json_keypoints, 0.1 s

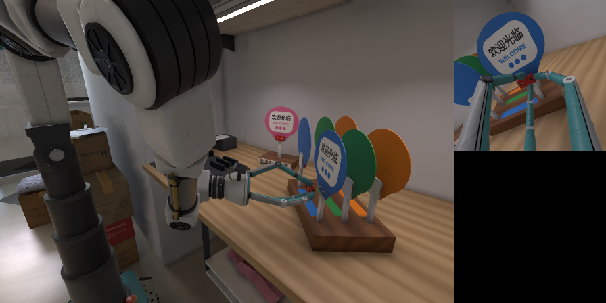R 439 -568 955, 73 -68 -8, -37 -30 -88, 20, tips 0 -17 199, 13 7 198, -14 8 199. Base. Camera 5 -786 1209, 61 73 -31, 76 -65 -4
{"arm": {"points": [351.0, -486.5, 964.7, 446.2, -561.7, 972.7, 431.4, -573.7, 937.8], "thumb": [0.0, -17.4, 198.6], "index": [13.0, 7.4, 198.4], "middle": [-14.5, 8.0, 199.0]}, "base": [0.0, 0.0, 0.000]}

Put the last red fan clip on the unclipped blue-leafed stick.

{"arm": {"points": [353.2, -488.2, 964.2, 445.3, -566.1, 966.0, 435.9, -573.7, 944.1], "thumb": [-1.0, -2.7, 193.7], "index": [4.0, 1.3, 195.4], "middle": [2.5, -7.1, 191.0]}}
